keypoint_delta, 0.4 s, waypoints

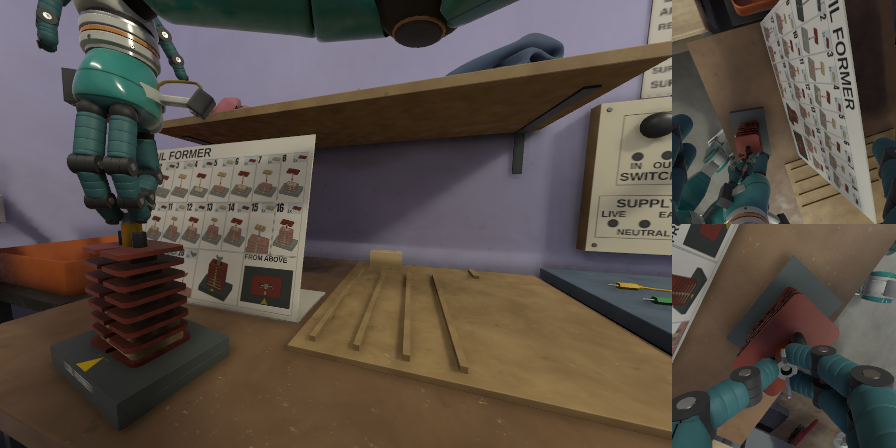R -219 6 241, -1 100 -3, 30 -2 -95, 4, tips 0 -12 144, 12 8 146, -12 10 146. L -319 -219 361, 4 99 14, 59 -14 79, 126, tips 0 75 145, 12 -74 147, -12 -74 147. Base. Head -3 6. Camera 182, 0 10 100, 100 0 0

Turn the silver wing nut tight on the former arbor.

R501500500514500497485500507t500519491i500485493m500481492 L500500500 B500500500 E500501
